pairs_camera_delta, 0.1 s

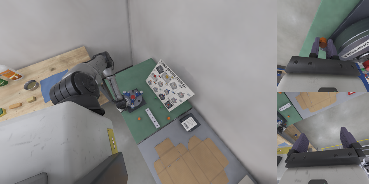R 288 445 43, 0 41 91, 34 86 -38, 94. L -136 157 879, 0 40 91, 63 -71 31, 22. Base. Head 70 66. Camera 917, 0 -41 -91

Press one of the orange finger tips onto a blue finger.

L: position x=+5 y=-19 z=-36 rotation rx=-0.1 ry=-0.4 rz=-1.0 grip=-12 | base forward=+0 left=+0 turn_left=+0.0
